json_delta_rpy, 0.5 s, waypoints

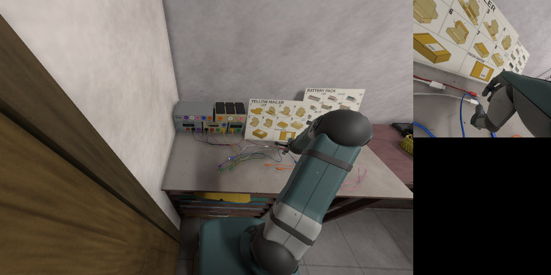R 577 -304 57, 14 -3 -99, 80 -58 13, 13, tips 17 27 106, 17 67 108, 7 43 74. Base. Camera 19 176 757, 68 3 -74, 4 -100 0

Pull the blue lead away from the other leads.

{"arm": {"position": {"x": -7.4, "y": 23.1, "z": -5.5}, "rotation": {"roll": 25.5, "pitch": -11.7, "yaw": -30.0}, "thumb": {"thumb_x": 0.0, "thumb_y": -0.1, "thumb_z": 0.0}, "index": {"index_x": 0.0, "index_y": 0.1, "index_z": 0.0}, "middle": {"middle_x": 0.0, "middle_y": 0.4, "middle_z": -0.5}}, "base": {"forward": 0.1, "left": 0.0, "turn_left": 0.0}}
